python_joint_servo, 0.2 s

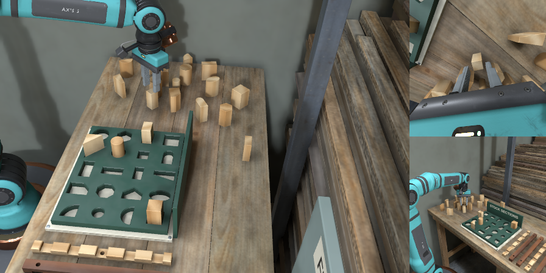R joints -18 -9 112 0 77 -30, 531 152 82, 0 0 -100, -74 68 0, 36. Camera 695 -863 791, 0 75 -67, 100 3 4
arm.servo_j([-0.312, -0.163, 1.955, 0.003, 1.350, -0.519])
arm.gripper.move(0.036)

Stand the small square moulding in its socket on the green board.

arm.servo_j([-0.312, -0.160, 1.978, 0.004, 1.325, -0.514])
